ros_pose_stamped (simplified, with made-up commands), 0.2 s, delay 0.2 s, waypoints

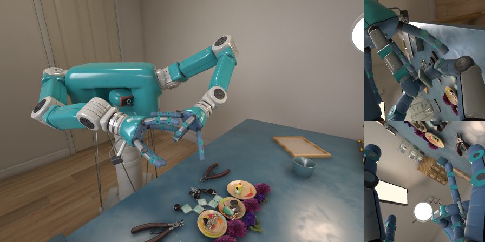R 579 259 128, 27 90 -33, -92 35 19, 126, tips 0 -73 123, 72 0 123, 0 70 124, -72 0 123. L 529 277 118, 61 -68 -41, -68 -18 -72, 1, tips 0 10 110, 98 0 107, 0 -5 107, -96 0 109. Camera 990 261 333, -94 8 -33, 8 100 -1
right_pose: {position: {x: 0.5786, y: 0.2590, z: 0.1276}, orientation: {x: -0.417, y: 0.700, z: 0.390, w: 0.429}}
right_gripper: {position: 0.1261}
right_thumb: {thumb_x: 0.0000, thumb_y: -0.0726, thumb_z: 0.1232}
right_index: {index_x: 0.0724, index_y: 0.0000, index_z: 0.1233}
right_middle: {middle_x: 0.0000, middle_y: 0.0703, middle_z: 0.1241}
right_ring: {ring_x: -0.0724, ring_y: 0.0000, ring_z: 0.1233}
left_pose: {position: {x: 0.5286, y: 0.2771, z: 0.1181}, orientation: {x: -0.542, y: 0.640, z: -0.545, w: 0.017}}
left_gripper: {position: 0.0011}
left_thumb: {thumb_x: 0.0000, thumb_y: 0.0097, thumb_z: 0.1103}
left_index: {index_x: 0.0979, index_y: 0.0000, index_z: 0.1068}
left_middle: {middle_x: 0.0000, middle_y: -0.0048, middle_z: 0.1069}
left_ring: {ring_x: -0.0958, ring_y: 0.0000, ring_z: 0.1090}

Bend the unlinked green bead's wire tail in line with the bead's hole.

right_pose: {position: {x: 0.5703, y: 0.2579, z: 0.1255}, orientation: {x: -0.421, y: 0.696, z: 0.389, w: 0.433}}
right_middle: {middle_x: 0.0000, middle_y: 0.0736, middle_z: 0.1230}
left_pose: {position: {x: 0.5289, y: 0.2779, z: 0.1181}, orientation: {x: -0.542, y: 0.642, z: -0.542, w: 0.020}}
left_gripper: {position: 0.0002}
left_thumb: {thumb_x: 0.0000, thumb_y: -0.0029, thumb_z: 0.1004}
left_index: {index_x: 0.0981, index_y: 0.0000, index_z: 0.1066}
left_middle: {middle_x: 0.0000, middle_y: 0.0122, middle_z: 0.0896}
left_ring: {ring_x: -0.0961, ring_y: 0.0000, ring_z: 0.1088}
